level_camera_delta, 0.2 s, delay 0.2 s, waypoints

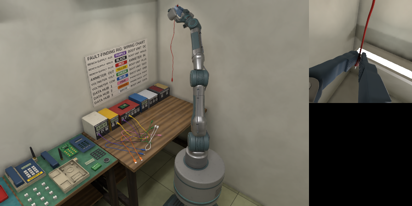R 157 214 1719, -44 -35 83, -87 -7 -49, 8. Base. Camera 1087, -1 51 86, 100 1 0

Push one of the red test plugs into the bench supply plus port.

R501499500500500500499 B500500500
